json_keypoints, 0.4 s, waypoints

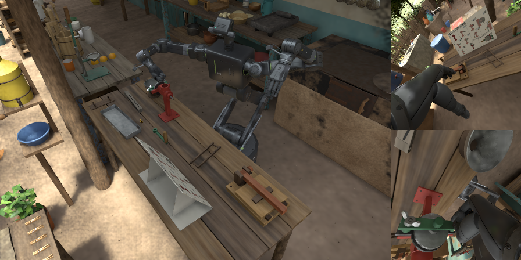R 402 -298 191, 20 92 -34, -47 -21 -86, 0, tips 21 44 80, 17 46 124, 6 44 75, -10 40 66, -22 39 60. L 352 455 397, 0 0 -100, -100 0 0, 96, tips 15 12 123, 21 -106 124, 4 -106 125, -13 -107 122, -28 -104 102. Base. Camera 1452 888 1171, -56 -49 -67, -62 78 -5
{"right": {"points": [377.5, -408.7, 231.8, 406.5, -296.3, 199.8, 397.0, -300.5, 182.7], "thumb": [21.0, 44.0, 80.2], "index": [17.5, 46.0, 123.9], "middle": [6.0, 43.5, 74.7], "ring": [-9.7, 40.4, 65.8], "little": [-21.9, 38.5, 60.1]}, "left": {"points": [351.8, 454.9, 517.3, 293.8, 454.6, 397.3, 409.8, 454.8, 397.3], "thumb": [15.1, 12.0, 123.1], "index": [21.1, -105.7, 124.2], "middle": [4.0, -106.2, 125.3], "ring": [-12.5, -106.9, 121.5], "little": [-28.1, -104.4, 102.2]}, "base": [0.0, 0.0, 0.000]}

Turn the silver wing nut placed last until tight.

{"right": {"points": [351.0, -401.2, 232.6, 380.1, -288.8, 200.5, 370.6, -293.1, 183.4], "thumb": [21.0, 44.3, 80.3], "index": [16.3, 52.4, 125.3], "middle": [6.0, 43.5, 74.6], "ring": [-9.7, 40.4, 65.7], "little": [-22.4, 38.6, 60.8]}, "left": {"points": [351.5, 455.1, 517.5, 293.6, 454.6, 397.4, 409.6, 454.8, 397.5], "thumb": [15.0, 12.0, 123.1]}, "base": [0.1, 0.0, 0.000]}
